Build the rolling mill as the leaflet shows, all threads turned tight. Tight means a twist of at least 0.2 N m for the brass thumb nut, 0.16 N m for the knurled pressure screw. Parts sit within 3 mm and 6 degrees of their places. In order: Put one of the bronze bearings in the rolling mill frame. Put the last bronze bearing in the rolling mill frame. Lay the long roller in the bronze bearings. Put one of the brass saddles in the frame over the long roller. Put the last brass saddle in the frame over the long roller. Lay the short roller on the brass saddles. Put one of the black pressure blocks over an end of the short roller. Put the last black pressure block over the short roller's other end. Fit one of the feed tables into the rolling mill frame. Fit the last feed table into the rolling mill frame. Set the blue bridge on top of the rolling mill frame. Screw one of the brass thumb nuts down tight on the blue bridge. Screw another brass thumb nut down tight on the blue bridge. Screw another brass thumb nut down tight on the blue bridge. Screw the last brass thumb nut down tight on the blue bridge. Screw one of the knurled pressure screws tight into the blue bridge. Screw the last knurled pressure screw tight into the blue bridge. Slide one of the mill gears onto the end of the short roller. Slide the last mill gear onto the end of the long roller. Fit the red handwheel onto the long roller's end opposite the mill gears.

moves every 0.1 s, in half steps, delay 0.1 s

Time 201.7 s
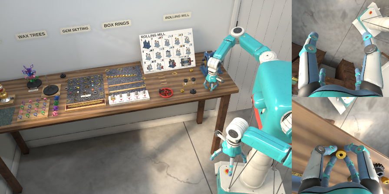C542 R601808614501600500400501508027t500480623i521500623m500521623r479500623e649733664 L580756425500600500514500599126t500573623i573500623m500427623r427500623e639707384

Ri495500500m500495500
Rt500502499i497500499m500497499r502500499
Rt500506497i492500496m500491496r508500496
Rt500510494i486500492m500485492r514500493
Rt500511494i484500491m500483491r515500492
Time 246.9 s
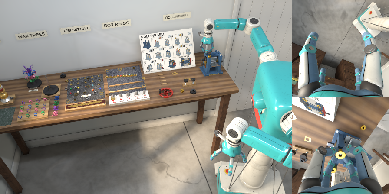C542 R601769676501600502595499468019t500484623i516500622m500517623r483500622e672718667 L580756425500600500514500599126t500573623i573500623m500427623r427500623e639707384

R502494499501610502500
R502494499500610500500
R503494498500608500500
R503494498503608500500
R502494499503610500500
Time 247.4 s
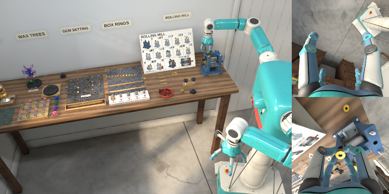C542 R601769676501600501523501403019t500484623i516500622m500517623r483500622e672718667 L580756425500600500514500599126t500573623i573500623m500427623r427500623e639707384

R502494499501610502500e499492498
R502494499501608502500
R502494499501608502500
R502494499501610502500
R502494499501608502500
